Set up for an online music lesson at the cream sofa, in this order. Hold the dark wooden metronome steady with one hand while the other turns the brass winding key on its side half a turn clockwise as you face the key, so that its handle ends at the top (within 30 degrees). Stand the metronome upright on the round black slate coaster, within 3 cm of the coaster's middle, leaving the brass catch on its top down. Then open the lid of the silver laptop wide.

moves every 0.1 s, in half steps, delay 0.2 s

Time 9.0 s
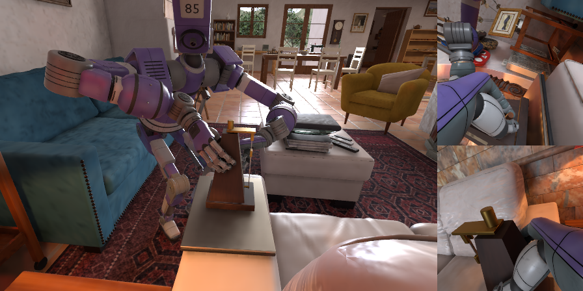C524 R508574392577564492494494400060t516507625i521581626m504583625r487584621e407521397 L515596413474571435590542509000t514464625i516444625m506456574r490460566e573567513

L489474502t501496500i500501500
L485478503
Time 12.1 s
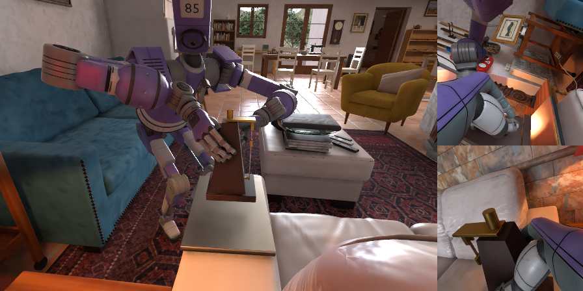C524 R508566392577564492494495400060t512507624i520581625m504583625r487585622e405517399 L513583425474571435590542509000t515462624i516444625m506456574r490460566e578559523

Lt537481491i497456499m498491530r500501516
Lt547464476i504431486m497449551r497475548
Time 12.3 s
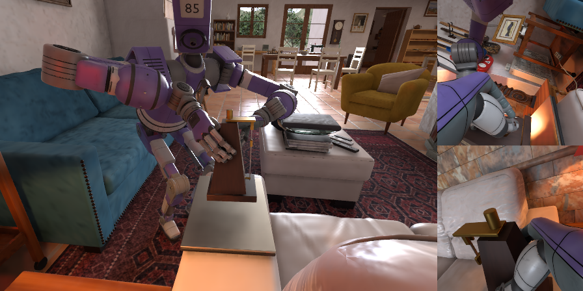C524 R508566392577564492494495400060t513507624i520581625m504583625r487584622e405517399 L513583425474571435590542509000t515462624i516444625m506456574r490460566e578559523

Lt535453462i507432473m497404532r493423547
Lt506450457i511455473m500406501r493402518
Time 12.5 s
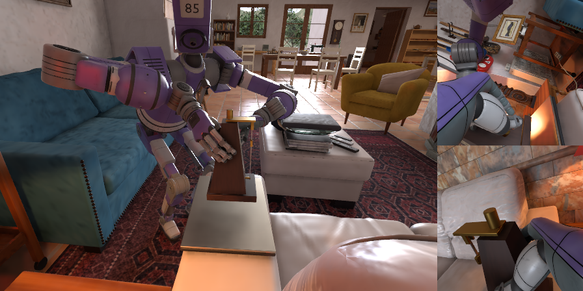C524 R508566392577564492494495400060t514507625i520581625m504583625r487584622e405517399 L513583425474571435590542509000t531457623i515429627m506457583r490461570e578559523

Lt493467471i508480483m502443480r496424487
Rt506543491 Lt492486488i505496497m501481486
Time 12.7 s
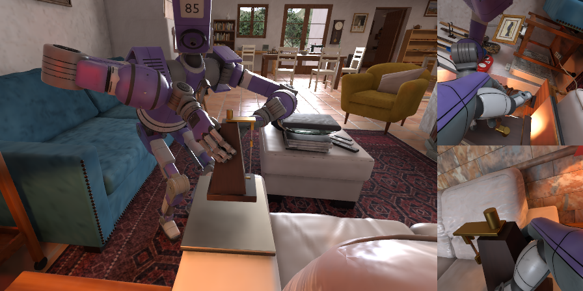C524 R508566392577564492494495400060t514507625i520581625m504583625r488584622e405517399 L513583425474571435590542509021t564430603i518378615m502409627r487436615e578559523

Lt496498499i501509507r500488489
Lt501502502i499531515m500515508r500504503
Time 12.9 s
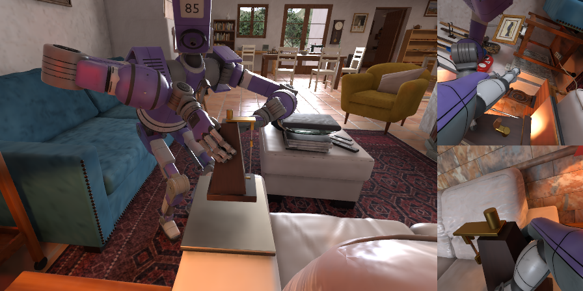C524 R508566392577564492494495400060t514507625i520581625m504583625r488584622e405517399 L513583425474571435590542509028t563400576i524359600m504357612r483368610e578559523

Lt503504503i497549509m501543512r502530513
Lt504505504i498546499m501555504r503551509
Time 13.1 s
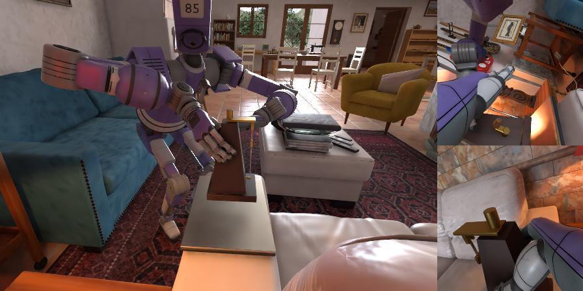C524 R508566392577564492494495400060t515507625i520581625m504583625r488584622e405517398 L513583425474571435590542509025t559398575i526365605m504352607r483359601e578559523

Lt504504503i499530491m501544495r503551498
Lt503503502m500522493r502530493
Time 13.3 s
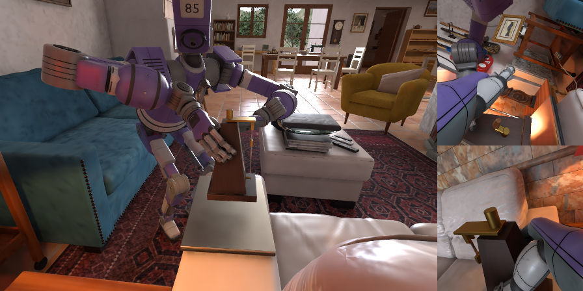C524 R508566392577564492494495400060t515507625i520581625m504583625r488584622e405517398 L513583425474571435590542509000t561401577i524400613m505382619r484379612e578559523

Lm500508496
Lr500504498
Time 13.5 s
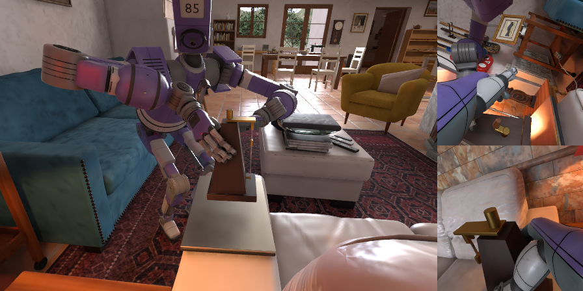C524 R508566392577564492494495400060t515507625i520581625m504583625r488584622e405517398 L513583425474571435590542509000t563403579i523416608m505408615r486408611e578559523

R493496497
R472494480 Lr500502499
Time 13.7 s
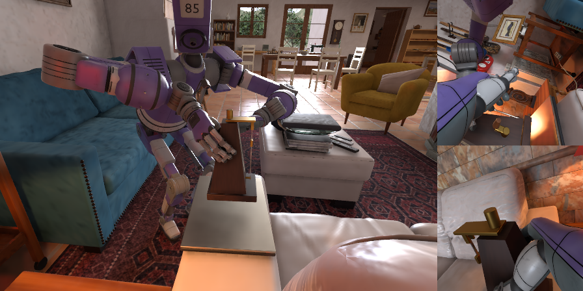C524 R508566392577564492494495400060t515507625i520581625m504583625r488584622e405517398 L513583425474571435590542509000t564404580i523420605m505415611r487419607e578559523

R449492460
R429492444
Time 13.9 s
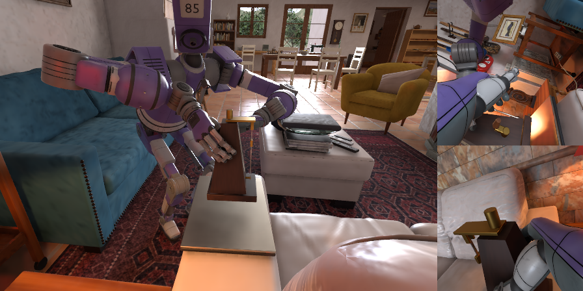C524 R507566391576564492494495400060t515507625i520581625m504583625r488583622e402518400 L513583425474571435590542509000t564404580i523420605m505416611r486421606e578559523

R420492438501500502500
R415492434
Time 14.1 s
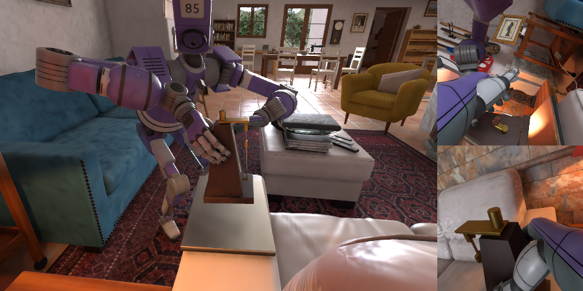C524 R501566386577564492494495400060t515507625i520581625m504582625r488583622e391522404 L513583425474571435590542509000t564404580i523420605m505416611r487422606e578559523

R412490434503500501500 L499500498502502499500
R414492437 L492504491504502492500e503480476
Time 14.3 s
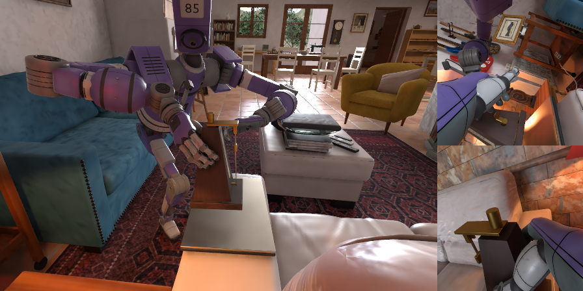C524 R493565379576564492494495400060t515507625i520581625m504582625r488583622e381528410 L513583425473571435590542509000t564404580i523420605m505416611r487422606e578559523

R416490436 L482506483510504486500e503464455
R415492434 L473508475516508480500
